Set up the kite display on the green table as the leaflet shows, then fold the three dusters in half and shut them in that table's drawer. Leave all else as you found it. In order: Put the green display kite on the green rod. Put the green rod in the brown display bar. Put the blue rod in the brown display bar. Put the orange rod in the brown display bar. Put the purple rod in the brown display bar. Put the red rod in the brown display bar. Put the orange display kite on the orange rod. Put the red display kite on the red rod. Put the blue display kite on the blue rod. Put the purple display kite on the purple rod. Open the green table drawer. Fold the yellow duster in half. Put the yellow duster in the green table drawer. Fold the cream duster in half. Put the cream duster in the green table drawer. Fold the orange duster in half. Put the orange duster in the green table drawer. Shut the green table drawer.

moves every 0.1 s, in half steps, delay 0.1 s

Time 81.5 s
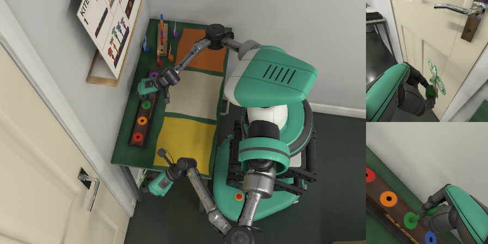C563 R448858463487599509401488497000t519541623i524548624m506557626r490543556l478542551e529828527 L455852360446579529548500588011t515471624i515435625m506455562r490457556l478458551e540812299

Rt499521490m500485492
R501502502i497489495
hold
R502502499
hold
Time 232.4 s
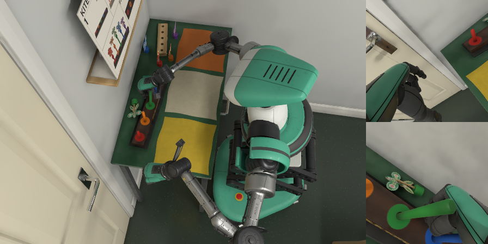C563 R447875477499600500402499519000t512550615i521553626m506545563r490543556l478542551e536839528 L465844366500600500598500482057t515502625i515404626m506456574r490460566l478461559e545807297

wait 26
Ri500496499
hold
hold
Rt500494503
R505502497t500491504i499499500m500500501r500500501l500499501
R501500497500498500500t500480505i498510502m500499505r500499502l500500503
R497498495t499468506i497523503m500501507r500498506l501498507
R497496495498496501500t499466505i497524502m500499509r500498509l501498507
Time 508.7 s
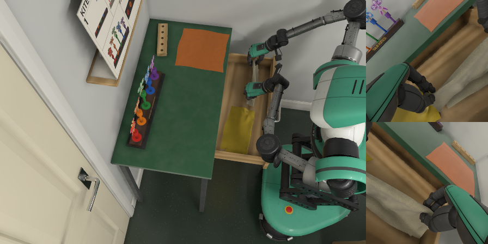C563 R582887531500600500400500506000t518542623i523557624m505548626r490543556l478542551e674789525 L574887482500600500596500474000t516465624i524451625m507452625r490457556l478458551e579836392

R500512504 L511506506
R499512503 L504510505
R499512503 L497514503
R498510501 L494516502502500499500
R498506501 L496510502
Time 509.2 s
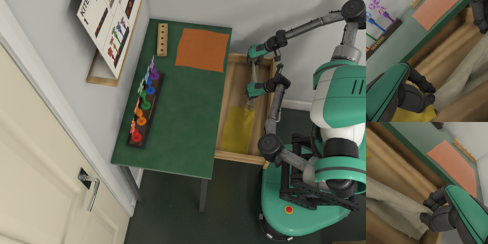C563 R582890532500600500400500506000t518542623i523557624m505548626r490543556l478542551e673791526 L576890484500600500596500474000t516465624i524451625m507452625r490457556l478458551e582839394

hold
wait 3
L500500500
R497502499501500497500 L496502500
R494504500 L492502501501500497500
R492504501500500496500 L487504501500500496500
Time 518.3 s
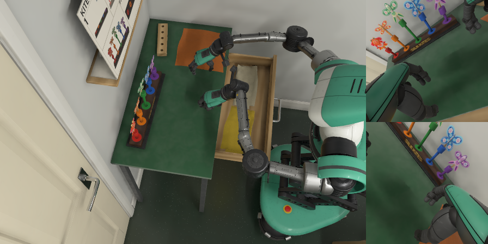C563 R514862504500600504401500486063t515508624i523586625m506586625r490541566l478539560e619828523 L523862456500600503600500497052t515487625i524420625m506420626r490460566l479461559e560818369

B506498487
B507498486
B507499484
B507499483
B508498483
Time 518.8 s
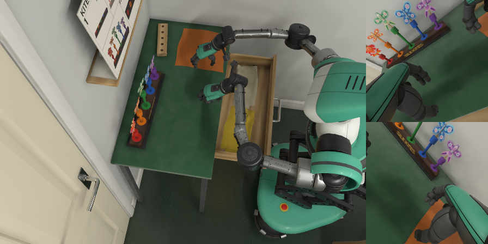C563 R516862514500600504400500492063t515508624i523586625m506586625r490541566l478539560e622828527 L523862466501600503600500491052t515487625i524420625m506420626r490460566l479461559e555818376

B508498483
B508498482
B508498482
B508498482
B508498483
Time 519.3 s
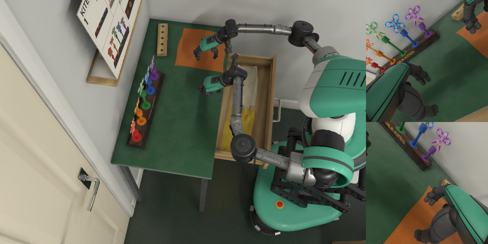C563 R520862525500600504400500498063t515508625i523586625m506586625r490541566l478539560e626828531 L523862476501600503599500485052t515487625i524420625m506420626r490460566l479461559e550818384

B508498484
B507499484
B507499485
B506499487
B505498488
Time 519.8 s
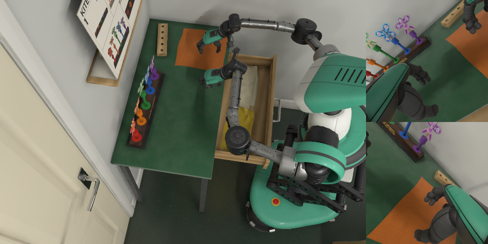C563 R524862534500600504400500504063t515508624i523586625m506586625r490541566l478539560e630828534 L524862485501600503598500479052t515487625i524420625m506420626r490460566l479461559e545818393

B505499489
B504499491
B503499493
B502499495
hold
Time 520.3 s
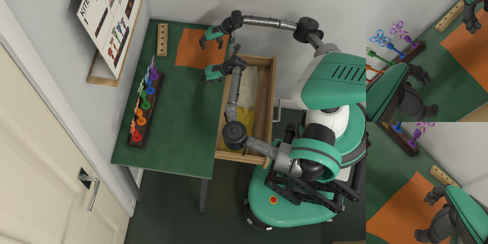C563 R526862540500600504400500507063t515508624i523586625m506586625r490541566l478539560e633828536 L525862491501600503597500476052t515487625i524420625m506420626r490460566l479461559e543818398

hold
B501500499
hold
B501500498
B501500498
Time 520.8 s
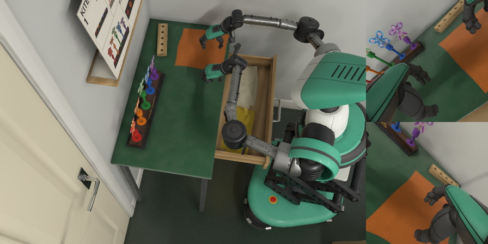C563 R527862540500600504400500508063t515508624i523586625m506586625r490541566l478539560e633828536 L525862492501600503597500475052t515487625i524420625m506420626r490460566l479461559e542818399

B502500497
B502500496
B502499495
B502499495
B503499494
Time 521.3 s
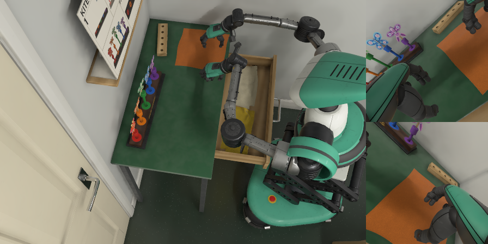C563 R528862543501600504400500509063t515508624i523586625m506586625r490541566l478539560e634828537 L525862494501600503597500474052t515487625i524420625m506420626r490460566l479461559e541818401

B503500493
B503500493
B503499493
B504499492
B504499492
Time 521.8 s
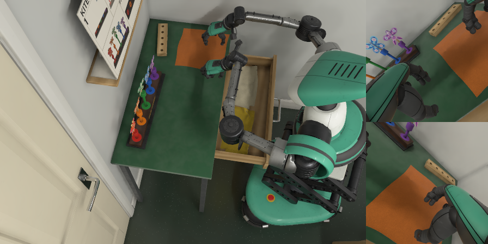C563 R530862547501600504401500512063t515508624i523586625m506586625r490541566l478539560e636828538 L526862498501600503596500472052t515487625i524420625m506420626r490460566l479461559e540818404

B504499491
B504499491
B504499491
B504499491
B504499491
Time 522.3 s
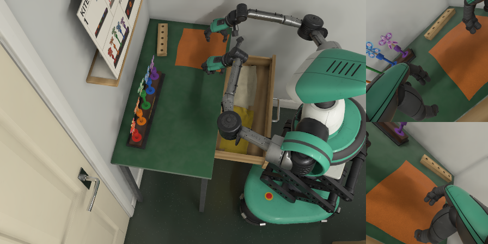C563 R533862552501600504401500515063t515508625i523586625m506586625r490541566l478539560e639828540 L528862503501600503595500469052t515487625i524420625m506420626r490460566l479461559e538818409

B504499491
B504499491
B504500491
B504500491
B504499492
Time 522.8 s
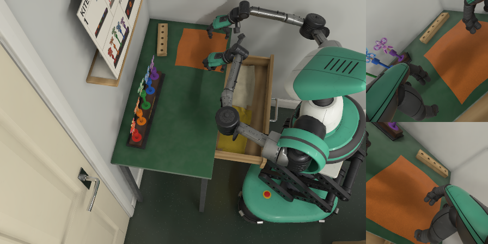C563 R536862557501600504402500518063t515508624i523586625m506586625r490541566l478539560e641828541 L529862508502600503594500465052t515487625i524420625m506420626r490460566l479461559e536818414

B504499492
B504499492
B503499493
B503499494
B503500494
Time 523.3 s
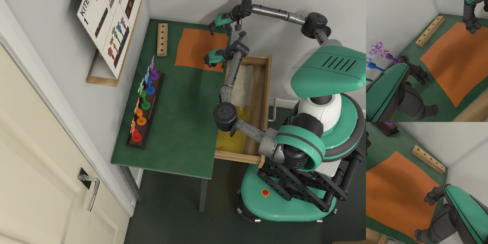C563 R538862561501600504402500521063t515508624i523586625m506586625r490541566l478539560e643828543 L530862513502600503593500463052t515487625i524420625m506420626r490460566l479461559e535818418

B503500494
B502499495
B502499495
B502500496
B501500497
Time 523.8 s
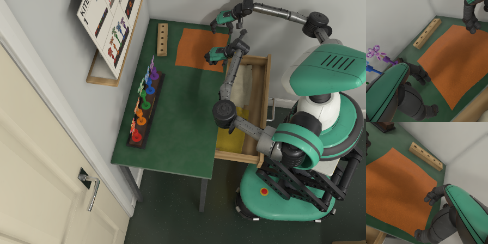C563 R540862564501600504403500523063t515508624i523586625m506586625r490541566l478539560e645828543 L531862516502600503592500461052t515487625i524420625m506420626r490460566l479461559e534818421

B501500498
hold
B500500499
hold
hold
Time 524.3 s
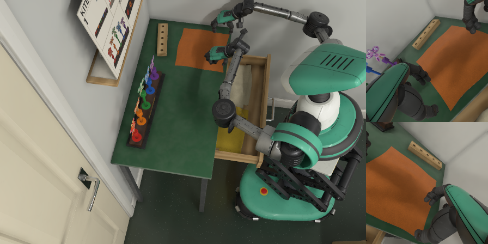C563 R541862565501600504403500524063t515508624i523586625m506586625r490541566l478539560e646828544 L532862517502600503592500460052t515487625i524420625m506420626r490460566l479461559e534818422

hold
hold
R492504503t500503500i500498500m500497500 L492504503
R482508507t500505500i500495500m500495500 L482508507
R469512511 L470512513
R462514516t500502500i500499500m500499500 L463514517
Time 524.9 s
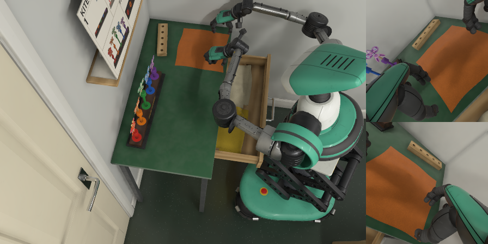C563 R539863565501600503403500524059t515510625i523584625m506583625r490541566l478539560e644828543 L530863517502600503592500460052t515487625i524420625m506420626r490460566l479461559e534818422

R458518517t501507500i500497500m500497500r500500498l500500499 L459516518
R456518518t500501500i500499500m500499500r500499500l501500500 L459518518
R456516518t500506500i500496500m500496500r500500499l501500499 L458518517
R458518517t500498500i501500500m500501500r500500501l500500501 L458516517501500501500
R458516517m500501500 L459516518
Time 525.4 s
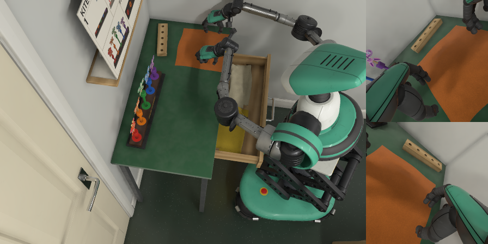C563 R528867570501600503403501524050t515515625i523580625m506579625r490540566l479539559e631830540 L519867522502600503592499460052t515487625i524420625m506420626r490460566l479461559e537820425

R460518517501498501500i500501500 L460520517
R467528513 L469528514
R477538508 L477536508
R484534504 L486534506
R490524504 L489524503
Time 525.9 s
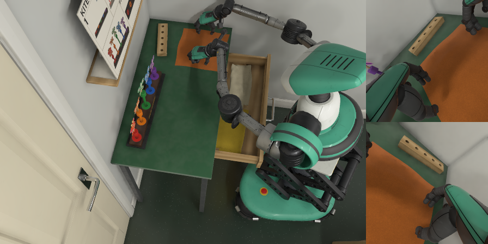C563 R519873574501600503403500523052t515514625i524580625m506580625r490540566l478539560e619830535 L510873526502600503592500460052t515487625i524420625m506420626r490460566l479461559e541822429

R496512501 L496510501
R500504500
L500500500
hold
hold
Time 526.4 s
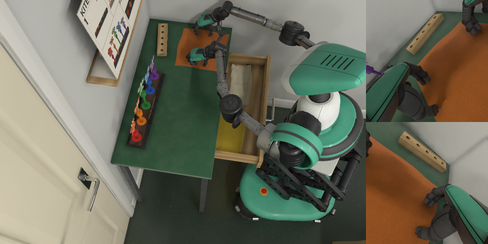C563 R517878575501600504403500523052t515514625i523580625m506580625r490540566l478539560e617831534 L508878527501600503592500460052t515487625i524420625m506420626r490460566l479461559e542823430

hold
R500502500 L501502499
R500504500 L501504499
R500506500 L500506500
R500506500 L500506500
R500506500 L500506500
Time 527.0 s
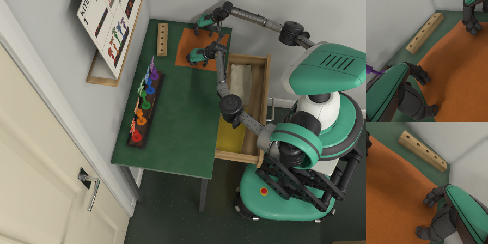C563 R517879575501600504403500523052t515514625i523580625m506580625r490540566l478539560e617831534 L508879527501600503592500460052t515487625i524420625m506420626r490460566l479461559e542824430

R501508499i500501500 L500506500
L500508500
hold
hold
Rt500505500i501495500m500495500 Lt500495500i500505500m500505500
L500506500
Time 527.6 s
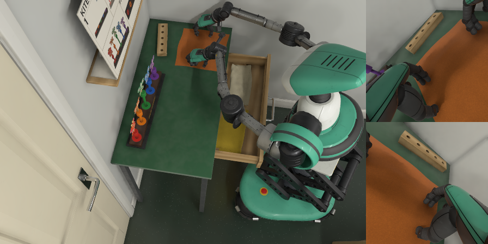C563 R517879574500600504403499523052t515514624i523580625m506580625r490540566l478539560e617832534 L508879527501600503592500460052t515486624i524420625m506419625r490460566l479461559e543824431

Rm500495500 Li500505500
Rt500505500i500495500m500495500 Lt500495500i500505500m500506500
Ri500495500m500495500 Li500505500
Rm500495500 Lt500495500i500505500m500506500
R501510501t501506500i500494500m500495500 Lt500495500i500505500m500501500
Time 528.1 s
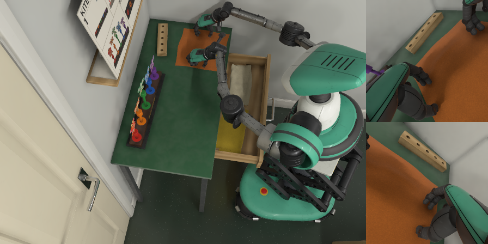C563 R517879574500600504403499523045t514515625i524579626m506573625r490540566l478539560e617832534 L508879527501600503592500460045t515485625i524428625m506422626r490460566l479461559e543824431

Ri500499500m500495500 Lt500494500i500505500m500501499
R500508500t500502500m500495500 Li500505500
Rm500495500 Lt500493500i500505500
Rm500495500 Lt500493499i500505500
R500510500m500495500 Lt500493499i500506500
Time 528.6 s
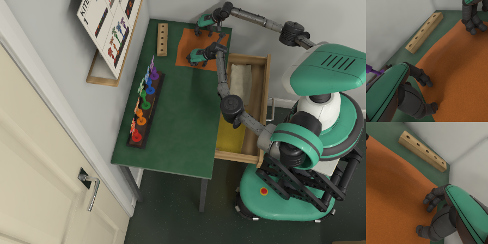C563 R517879574500600504403499523041t515516625i524579626m506566625r490540566l478539560e617832534 L509879527501600503592500460039t515482625i524435626m506423625r490460566l479461559e543824430

Rm500495500 Lt500498499i500506500
Rm500495500 Li500506500
Rm500495500 Li500506500
Rm500495500 Li500506500
Rm500494500 Lt500498500i500507499
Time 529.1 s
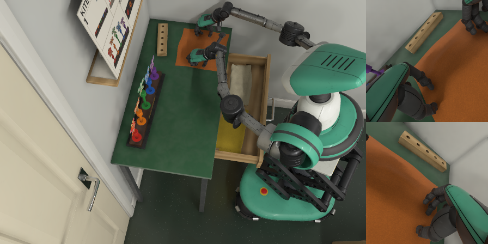C563 R517879574500600504403499523037t514516625i524579626m506557626r490540566l478539560e617832534 L509879527501600503592500460034t515482624i524443626m506423625r490460566l479461559e543824431

R501510501m500494500 Li499508498
Rm500494500 L501506501t500496500i499504499m500501500
Rt501504500 Lt501490499i498504499m500504500r500500498l500500499
Rt501510499i500496500m500497498r500500499l501500499 Lt501485498i498505498m500507499r500500497l501500497
Rt501516497i499493499m499494496r500500497l501500497 Lt502483497i498507498m500507499
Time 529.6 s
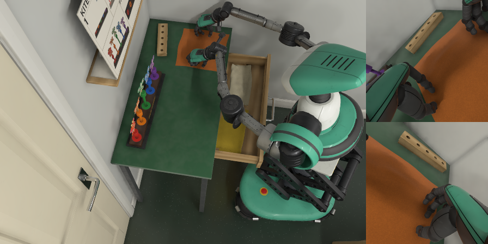C563 R517879575500600504403499523033t515516625i524578626m506551626r490540566l478539560e617832534 L509879527501600503592500460028t514480624i523451625m506424625r490460566l479461559e543824431

Rt501519496i499491498m499492495 Lt502485497i499506498m500506499r500500497l501499497
Rt501514497i499490498m499494497r500500497l501500497 L499506501t501489497i499504498m500505499r500500497
Rr500500497l501500497 L500506500i499504498m500505499l500500498
Rt500504499i500491499m500498500r500500497 Lt500493498m499505499r500500497l500500498
R500500500500500500500t499496503i500502501m501503504r500500504l499500504 L500500500l500500498
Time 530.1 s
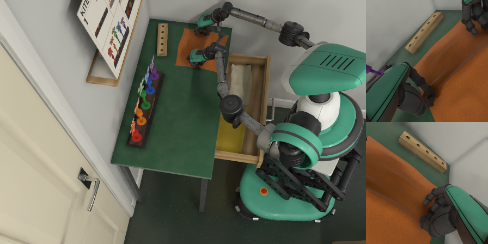C563 R517879575500600504403499523009t516535622i523574625m505543622r490540562l479539556e617832534 L508880527501600503592500460007t515466622i522457623m507431624r490460561l479460555e543824431

Rt499497503 Lt501492499m500504500r500499497l500499498
Rt499499502l500500504 Lm500503500l500499498
Rt500503501m500501500 Lt502491498
Rt500504500 L500500500t502491498m500503500r499499499l500499498
Rt499504500
